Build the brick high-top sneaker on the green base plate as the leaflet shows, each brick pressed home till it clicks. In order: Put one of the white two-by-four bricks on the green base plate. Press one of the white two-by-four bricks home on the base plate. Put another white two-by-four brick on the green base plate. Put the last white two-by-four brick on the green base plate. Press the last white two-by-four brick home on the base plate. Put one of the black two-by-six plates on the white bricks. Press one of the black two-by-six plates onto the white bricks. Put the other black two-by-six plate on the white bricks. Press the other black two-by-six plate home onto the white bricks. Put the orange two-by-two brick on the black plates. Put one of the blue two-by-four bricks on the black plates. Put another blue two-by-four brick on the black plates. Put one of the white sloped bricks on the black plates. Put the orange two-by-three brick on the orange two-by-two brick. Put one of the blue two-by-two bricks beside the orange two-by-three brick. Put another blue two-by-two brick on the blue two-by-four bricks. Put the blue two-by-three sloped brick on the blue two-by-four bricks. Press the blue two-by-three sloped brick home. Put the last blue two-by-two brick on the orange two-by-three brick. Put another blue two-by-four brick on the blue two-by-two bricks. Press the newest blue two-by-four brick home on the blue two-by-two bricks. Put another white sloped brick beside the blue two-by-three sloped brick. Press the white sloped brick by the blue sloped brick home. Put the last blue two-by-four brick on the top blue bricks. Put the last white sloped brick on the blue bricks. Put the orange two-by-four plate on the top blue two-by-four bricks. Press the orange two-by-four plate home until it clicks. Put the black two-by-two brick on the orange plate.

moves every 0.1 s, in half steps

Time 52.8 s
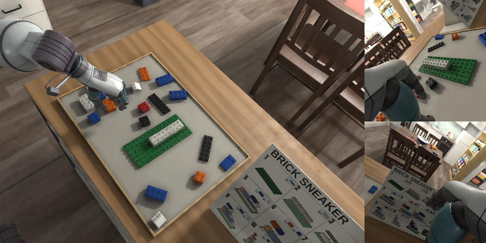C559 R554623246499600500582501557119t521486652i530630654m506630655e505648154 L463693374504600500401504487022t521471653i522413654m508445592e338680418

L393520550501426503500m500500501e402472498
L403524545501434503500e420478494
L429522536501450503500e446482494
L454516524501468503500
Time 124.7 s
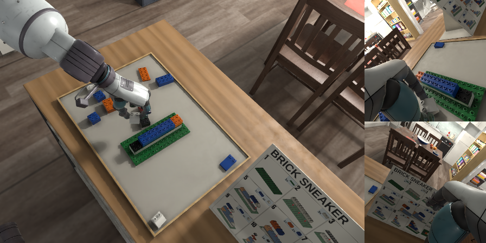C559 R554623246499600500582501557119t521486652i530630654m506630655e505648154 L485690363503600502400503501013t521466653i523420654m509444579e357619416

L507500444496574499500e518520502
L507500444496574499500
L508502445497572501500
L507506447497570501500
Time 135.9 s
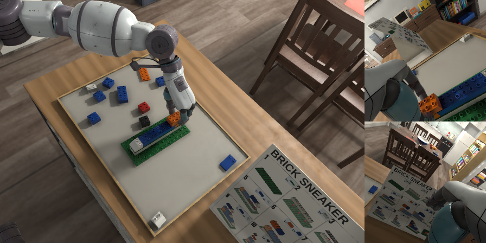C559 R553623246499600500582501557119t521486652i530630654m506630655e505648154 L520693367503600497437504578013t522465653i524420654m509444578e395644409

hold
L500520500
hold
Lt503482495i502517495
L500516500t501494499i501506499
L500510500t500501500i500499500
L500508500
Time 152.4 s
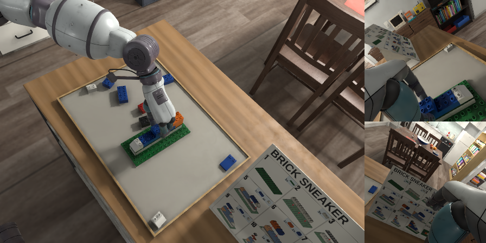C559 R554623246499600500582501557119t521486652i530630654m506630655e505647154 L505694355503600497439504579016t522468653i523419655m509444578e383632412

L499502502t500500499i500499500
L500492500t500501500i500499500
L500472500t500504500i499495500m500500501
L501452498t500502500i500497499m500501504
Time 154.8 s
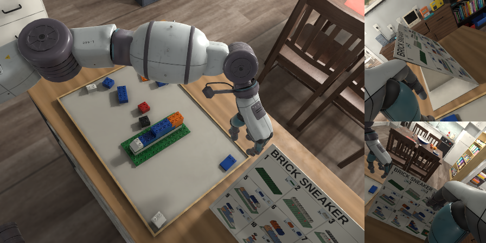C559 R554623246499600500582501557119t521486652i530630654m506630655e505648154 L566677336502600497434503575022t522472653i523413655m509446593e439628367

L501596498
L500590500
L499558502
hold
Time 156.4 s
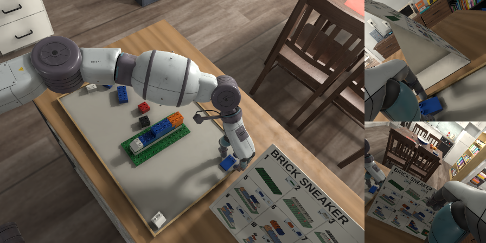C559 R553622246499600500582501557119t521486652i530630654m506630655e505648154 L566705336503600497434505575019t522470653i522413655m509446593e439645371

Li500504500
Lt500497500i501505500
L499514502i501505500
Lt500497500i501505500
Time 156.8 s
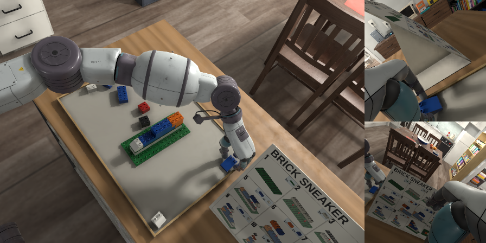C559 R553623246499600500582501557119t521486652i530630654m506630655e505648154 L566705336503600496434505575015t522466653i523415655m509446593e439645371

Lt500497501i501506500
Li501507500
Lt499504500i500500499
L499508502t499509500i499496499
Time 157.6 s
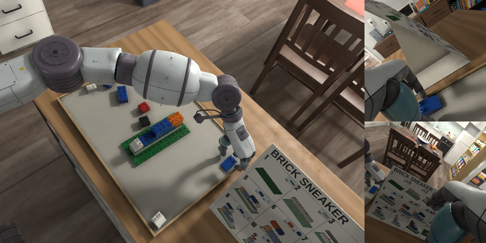C559 R554623246499600500582501557119t521486652i530630654m506630655e505648154 L566705336502600497434504575026t521474653i522409654m509446593e439645371

L498452499t500499500i500501501
L500462500
L500488500
Li500501500
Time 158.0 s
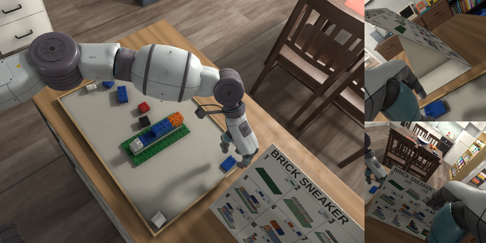C559 R553623246499600500582501557119t521486652i530630654m506630655e505648154 L566698336502600497434503575025t521473653i522410655m509446593e439641371

hold
L500496500t500498500i500503500e501490498
L498482499t500496499i500505499m500500499
L500460500t500498500i500502500m499500500
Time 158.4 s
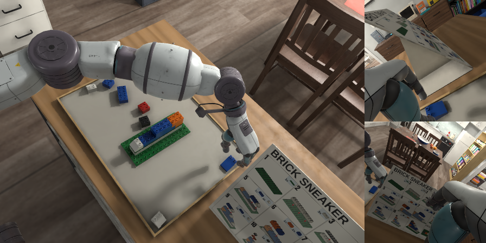C559 R554623246499600500582501557119t521486652i530630654m506630655e505648154 L566696336502600497434503575021t521471653i522413654m509446593e439640371

L500430500
L501400498e499450487
L500380500e502432479
L498370499
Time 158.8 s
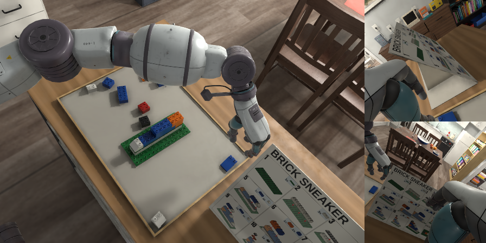C559 R554623246499600500582501557119t521486652i530630654m506630655e505648154 L566674336503600497434504575021t521471653i522413655m508446593e439630368

L498368499
L501382498m501500500
L500456500e504478483
L502538501e497508508
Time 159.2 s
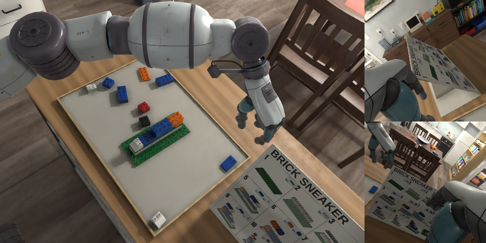C559 R553623246499600500582501557119t521486652i530630654m506630655e505648154 L565657336503600498434503575021t521471653i522413655m509446593e440620363

L501602503e492540529
L502624504e496558531
L501626503e494564530
L500612500e495554521
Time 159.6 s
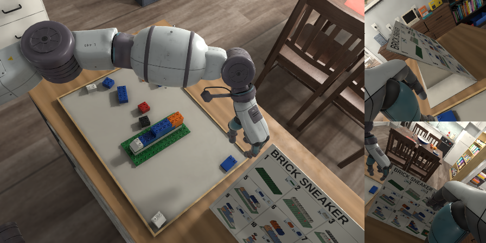C559 R554623246499600500582501557119t521486652i530630654m506630655e505648154 L566682336502600497434503575021t521471653i522413655m509446593e439631368

L498584499
L498552499
L500524500
L500508500
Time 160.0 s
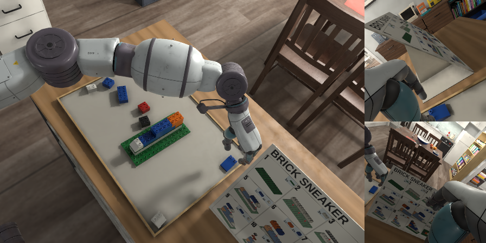C559 R554623246499600500582501557119t521486652i530630654m506630655e505648154 L566692336502600497434503575021t521471653i522413655m509446593e439637370

hold
hold
L504504498500502500500
L505516496
L503552495500502500500
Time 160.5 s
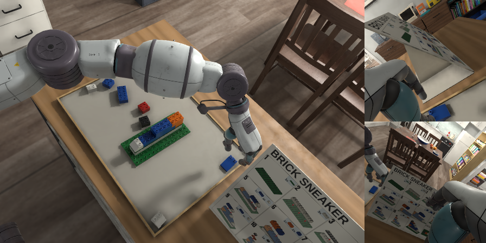C559 R554623246499600500582501557119t521486652i530630654m506630655e505648154 L566693336502600497435504576021t521471653i522413655m509446593e440639369

L501580498e503540502
L500572500e502532501
L502538501t500498500i500502500
L500514500t500495500i501506500
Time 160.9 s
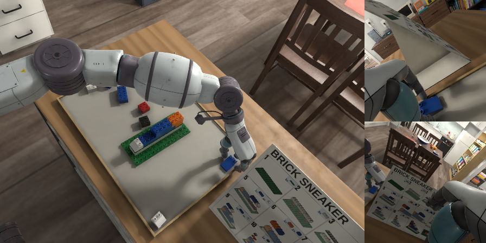C559 R554623246499600500582501557119t521486652i530630654m506630655e505647154 L567706335502600497435504576021t521471653i522413655m509446593e440645369

Lt500495500
L499510502t500495500i501506500
Lt500495500i500501500
Lt500496500
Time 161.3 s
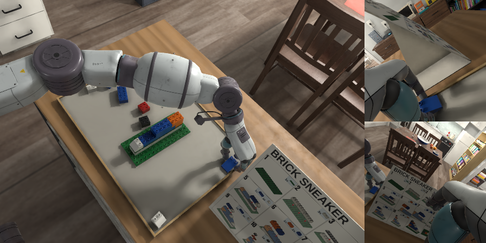C559 R554623246499600500582501557119t521486652i530630654m506630655e505648154 L567706335503600497435505576014t522465654i522415655m509446593e440645370

Lt500500499i501504499
Lt501492498i502514497m500500498
Lt502483495i504524494m500501496
Lt502478493i504527492m500500497
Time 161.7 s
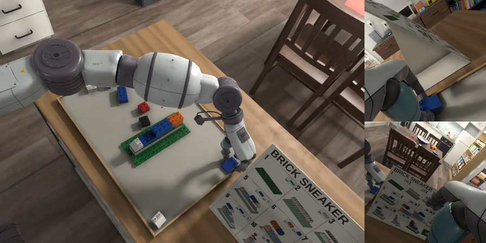C559 R554623246499600500582501557119t521486652i530630654m506630655e505648154 L567706335503600497435505576011t522462653i522415655m509446591e440645370

L498506503t501487496i503519495
L498500503t500501499i501506498m499500502
Lt500511501i500497500m499500503
L498494503t500512501i500496500
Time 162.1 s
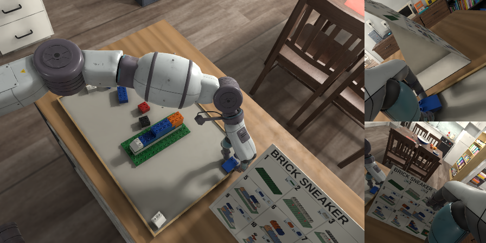C559 R554623246499600500582501557119t521486652i530630654m506630655e505648154 L567706335503600497435504576014t522465652i523414655m508446591e440645370

L498470503t499511501i499495500m500499502
L499450502t499505500
L498458499t500501500i500499500
Lt500499500
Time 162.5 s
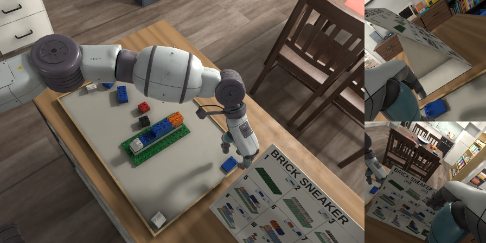C559 R553623246499600500582501557119t521486652i530630654m506630655e505647154 L566698336503600497435504576026t521474653i522410655m508445593e440642370

Li500501500
hold
hold
hold
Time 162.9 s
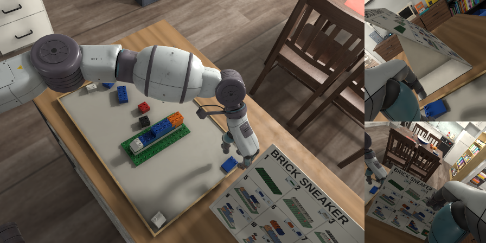C559 R554623246499600500582501557119t521486652i530630654m506630655e505648154 L566699336502600497435504576025t521474653i522410655m508445593e440642370

L501484498t500499500i500502500
L501464498t501494499i501506499m500500498e501474496
L500432500t500499500i500502500m500500499e499460494
L500406500t500496499i500504499e501450488
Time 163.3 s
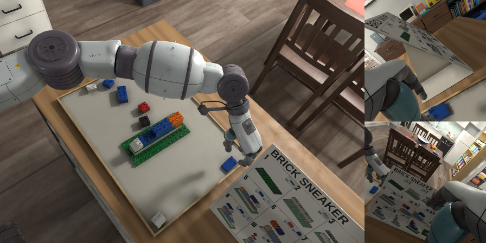C559 R554623246499600500582501557119t521486652i530630654m506630655e505648154 L566691335502600497435503576020t522470653i523414654m508446592e440637369

L500384500t500501500i500499500m500500501e502444482
L498378499i500499500e503440478
L498376499e506442470
L501380498e510442461
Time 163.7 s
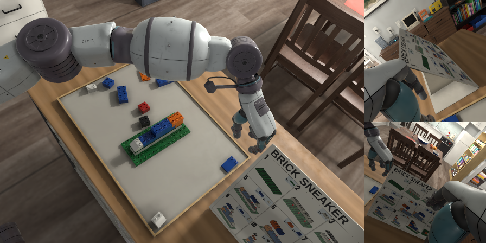C559 R554623246499600500582501557119t521486652i530630654m506630655e505648154 L566666335503600497435504576021t522471653i523413654m508446593e440625365

L500404500
L500442500
L502520501
L502588501e494538530
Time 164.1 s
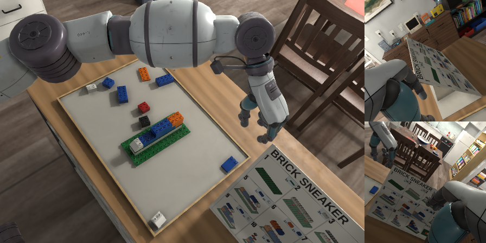C559 R553623246499600500582501557119t521486652i530630654m506630655e505648154 L566654335503600498435504576021t522471653i523413654m508446593e441620360

L502628504e491554542
L502628504e493560534
L500618500e494560527
L498604499e495552521
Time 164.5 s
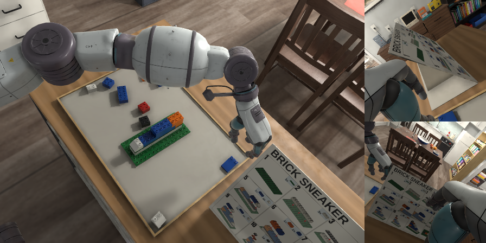C559 R554623246499600500582501557119t521486652i530630654m506630655e505648154 L567680336502600497435503576021t522471653i523413654m508446593e440632367

L498576499e498538513
L500550500e497526508
L500524500e501510503
hold
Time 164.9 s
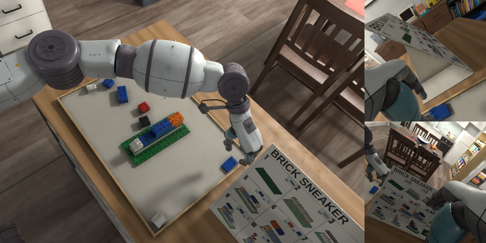C559 R554623246499600500582501557119t521486652i530630654m506630655e505648154 L566693335502600497435503576021t522471653i523413654m508446593e440638369

hold
hold
L502504497
L505516496
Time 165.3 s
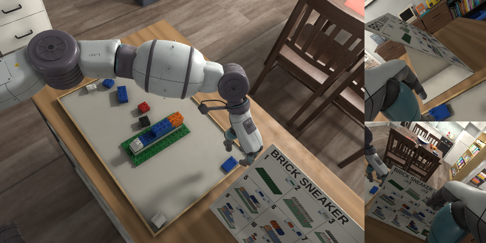C559 R554623246499600500582501557119t521486652i530630654m506630655e505648154 L566692335502600497435504576021t522471653i523413654m508446593e440638369

L505550496
L501580498
L500572500e501534503
L502540501i500501500
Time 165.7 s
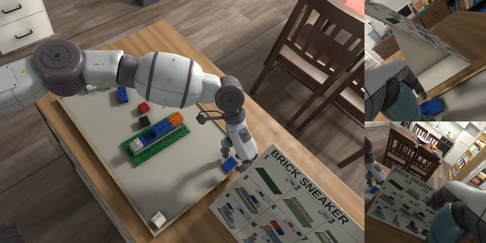C559 R554623246499600500582501557119t521486652i530630654m506630655e505648154 L567706335502600497435503576021t522471653i523413654m508446593e441645369

L500512500t500496500i500504500
L498508499
hold
Lt500497500i501505500
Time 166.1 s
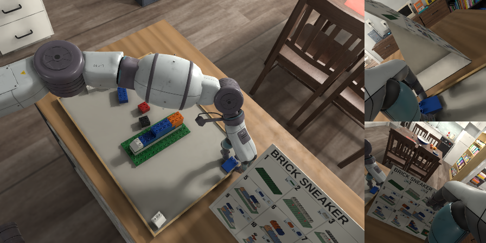C559 R553623246499600500582501557119t521486652i530630654m506630655e505648154 L567706334503600497435504576018t522468653i522414655m508446593e441646369

hold
Lt500497500
Lt500497500i501506500
hold
